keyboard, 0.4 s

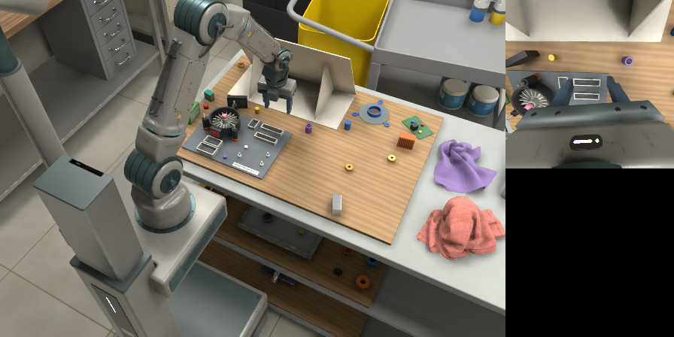R 46 1064 1147, 5 99 13, 93 0 -37, 64. Base. Camera 1180, -3 77 64, 100 3 0

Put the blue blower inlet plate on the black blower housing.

> d92 f6 s2 i4 e3 l1
